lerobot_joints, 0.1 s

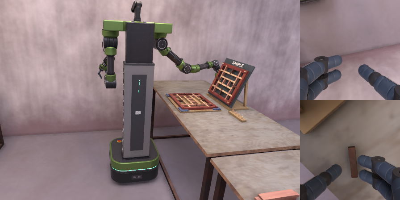R joints 82 46 56 -26 -72 -139, 138 -912 64, 0 1 -100, 52 85 1, 23, tips 0 -20 146, 12 19 147, -12 20 146. L joints -1 -4 132 -41 -103 -121, 440 284 76, 14 3 -99, 28 96 7, 23, tips 0 21 145, 12 -20 147, -12 -19 146. Torso joints 557. Base. Camera -1879 299 677, 91 -22 -34, -21 -98 5
{"right_j1.pos": 81.5, "right_j2.pos": 46.1, "right_j3.pos": 56.3, "right_j4.pos": -25.5, "right_j5.pos": -72.0, "right_j6.pos": -138.8, "right_grip.pos": 18, "right_thumb_x.pos": 0.0, "right_thumb_y.pos": -20.3, "right_thumb_z.pos": 145.7, "right_index_x.pos": 11.5, "right_index_y.pos": 19.2, "right_index_z.pos": 146.8, "right_middle_x.pos": -11.5, "right_middle_y.pos": 19.7, "right_middle_z.pos": 146.3, "left_j1.pos": -1.5, "left_j2.pos": -3.6, "left_j3.pos": 131.7, "left_j4.pos": -41.2, "left_j5.pos": -103.1, "left_j6.pos": -121.2, "left_grip.pos": 18, "left_thumb_x.pos": 0.0, "left_thumb_y.pos": 20.7, "left_thumb_z.pos": 145.3, "left_index_x.pos": 11.5, "left_index_y.pos": -19.7, "left_index_z.pos": 146.8, "left_middle_x.pos": -11.5, "left_middle_y.pos": -19.4, "left_middle_z.pos": 146.4, "t1.pos": 556.6, "forward.pos": 0.0, "left.pos": 0.0, "turn_left.pos": 0.0}

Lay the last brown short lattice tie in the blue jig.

{"right_j1.pos": 81.6, "right_j2.pos": 46.6, "right_j3.pos": 55.3, "right_j4.pos": -25.9, "right_j5.pos": -71.3, "right_j6.pos": -138.1, "right_grip.pos": 18, "right_thumb_x.pos": 0.0, "right_thumb_y.pos": -20.3, "right_thumb_z.pos": 145.7, "right_index_x.pos": 11.5, "right_index_y.pos": 19.2, "right_index_z.pos": 146.9, "right_middle_x.pos": -11.5, "right_middle_y.pos": 19.4, "right_middle_z.pos": 147.1, "left_j1.pos": -1.5, "left_j2.pos": -3.6, "left_j3.pos": 131.7, "left_j4.pos": -41.2, "left_j5.pos": -103.1, "left_j6.pos": -121.2, "left_grip.pos": 18, "left_thumb_x.pos": 0.0, "left_thumb_y.pos": 21.1, "left_thumb_z.pos": 145.7, "left_index_x.pos": 11.5, "left_index_y.pos": -18.9, "left_index_z.pos": 146.8, "left_middle_x.pos": -11.5, "left_middle_y.pos": -19.1, "left_middle_z.pos": 146.4, "t1.pos": 556.6, "forward.pos": -0.1, "left.pos": 0.1, "turn_left.pos": 0.0}
